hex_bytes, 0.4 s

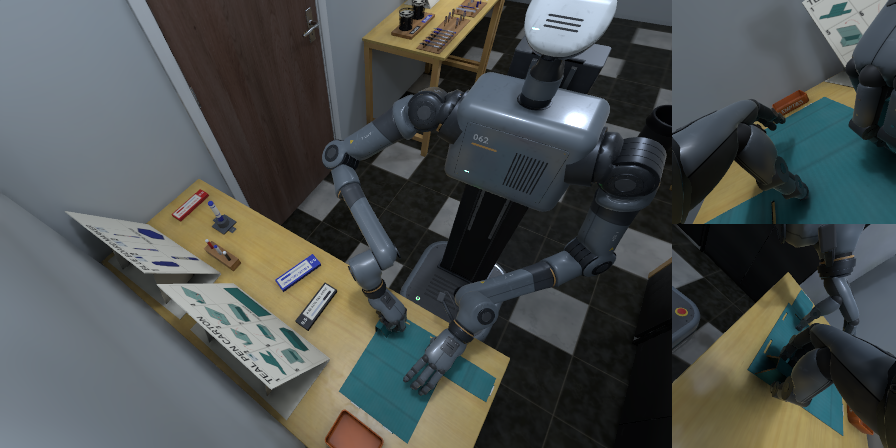R 53 988 347, -16 98 -10, 79 7 -61, 28, tips 17 25 123, 26 70 124, 6 69 124, -13 40 61. L 129 983 215, -39 91 -16, 55 37 75, 96, tips 17 9 122, 29 -106 123, 6 -107 125, -18 -107 121. Base. Camera 1021, -8 81 58, 99 10 0

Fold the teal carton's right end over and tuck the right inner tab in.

7FC7D98087F19217FAE378018198007FB7EB8058007DB7FD7FF8077E7800800800800800800000800800800800800800800800800800800800800800800
